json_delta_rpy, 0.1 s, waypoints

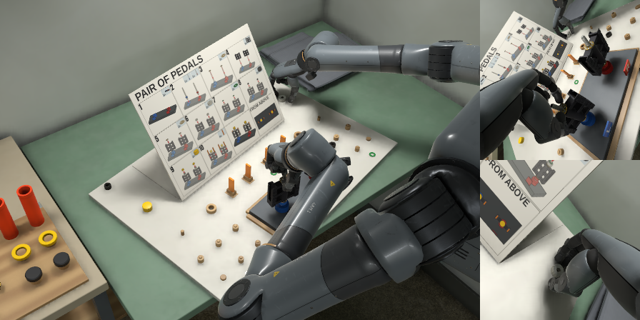R 717 -327 29, 0 0 -100, 96 29 0, 33, tips 17 22 124, 26 72 125, 6 72 124, -13 40 67. L 451 28 130, 10 11 -99, -82 57 -2, 7, tips 17 -29 108, 25 -60 109, 6 -45 65, -13 -42 58. Base. Camera -31 740 1045, 46 -54 -71, -76 -66 0

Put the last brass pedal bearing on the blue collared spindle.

{"right": {"position": {"x": -0.2, "y": -0.4, "z": 0.6}, "rotation": {"roll": 0.2, "pitch": -0.1, "yaw": 0.5}, "thumb": {"thumb_x": 0.0, "thumb_y": 0.1, "thumb_z": 0.0}, "index": {"index_x": 0.0, "index_y": -0.5, "index_z": 0.1}, "middle": {"middle_x": 0.0, "middle_y": -1.6, "middle_z": -0.4}, "ring": {"ring_x": 0.0, "ring_y": 0.0, "ring_z": 0.3}}, "left": {"position": {"x": 0.2, "y": 0.0, "z": 5.5}, "rotation": {"roll": 0.2, "pitch": 0.7, "yaw": 0.1}, "grip": 0.14, "thumb": {"thumb_x": 0.4, "thumb_y": 5.7, "thumb_z": 0.0}, "index": {"index_x": 1.0, "index_y": -6.4, "index_z": 0.1}, "middle": {"middle_x": 0.0, "middle_y": 0.5, "middle_z": 2.0}, "ring": {"ring_x": 0.2, "ring_y": 1.3, "ring_z": 1.0}}}
